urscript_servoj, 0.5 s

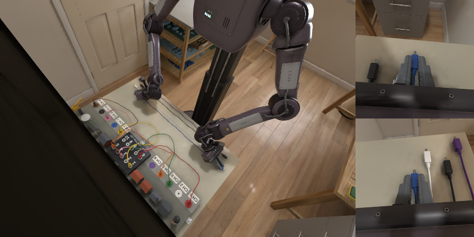R joints 16 29 -72 73 11 -98 -41, 339 -303 815, 1 -79 -61, -100 -2 0, 11. L joints 12 37 -65 75 2 -93 -35, 330 374 815, -1 79 -61, 100 1 0, 11. Torso joints 924. Base. Camera 738 342 1661, -45 -32 -84, -70 71 10
servoj([0.2819, 0.5067, -1.2646, 1.2664, 0.1967, -1.7153, -0.7077]) # right
rq_move(230) # right
servoj([0.2050, 0.6433, -1.1279, 1.3155, 0.0280, -1.6303, -0.6049]) # left
rq_move(230) # left
set_torso([0.924])
set_base([0.000, 0.000, 0.0000])

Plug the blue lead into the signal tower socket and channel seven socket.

servoj([0.1991, 0.6568, -1.1239, 1.6182, 0.2200, -1.7907, -0.7509]) # right
rq_move(255) # right
servoj([0.0472, 0.7168, -0.8769, 1.6559, 0.0159, -1.7288, -0.7094]) # left
rq_move(255) # left
set_base([0.000, 0.000, 0.0002])
